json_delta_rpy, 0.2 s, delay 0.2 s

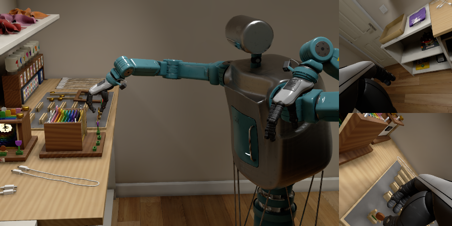R 637 -423 77, 2 -19 -98, 97 -25 7, 15, tips 15 32 125, 24 62 125, 7 62 126. L 297 469 246, 0 0 -100, -91 -42 0, 96, tips 15 12 123, 21 -106 124, 4 -106 125. Base. Camera 928 1443 638, -30 -91 -30, -95 31 1

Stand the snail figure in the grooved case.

{"right": {"position": {"x": -0.2, "y": -0.2, "z": -16.2}, "rotation": {"roll": 0.0, "pitch": 0.0, "yaw": 0.2}}}
